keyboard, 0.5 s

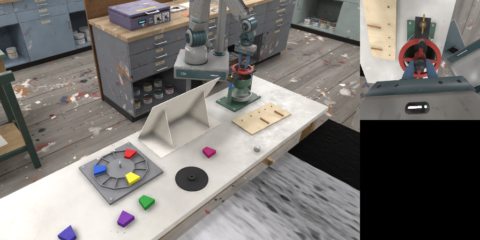R 355 719 1550, -1 100 0, -78 -1 62, 29. Base. Camera 952, 0 58 82, 100 0 0

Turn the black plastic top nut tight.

> s1 e40 x29
